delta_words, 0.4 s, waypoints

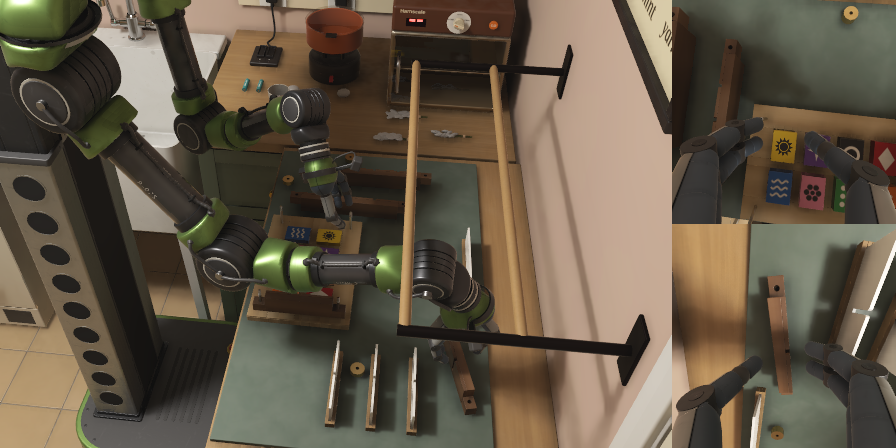R 226 1014 736, 2 100 1, -99 2 -14, 46, tips 0 -32 145, 12 31 146, -12 31 147. L 18 983 1061, 35 94 3, -9 7 -99, 44, tips 0 31 145, 12 -30 146, -12 -30 146. Base. Camera 1091, 0 69 72, 100 -1 0

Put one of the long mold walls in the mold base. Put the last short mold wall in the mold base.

R right 5 down 5 away 6 tipnear 1 tipleft 5 open 1t500500500i500500500m500500500 L right 63 down 9 away 165 tipaway 1 ccw 1 tipleft 8 open 1t500500500i500500500m500500500 B500500500
